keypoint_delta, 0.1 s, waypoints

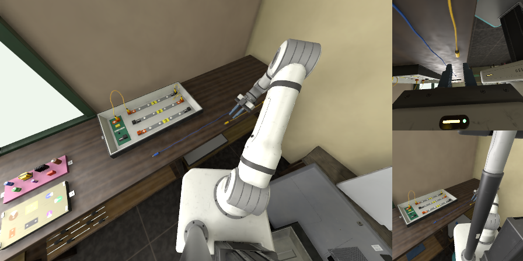R 227 632 508, -63 67 -40, 54 0 -84, 23. Camera 686, 0 85 53, 100 0 0

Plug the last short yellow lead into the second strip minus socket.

R480530485500500500500500500
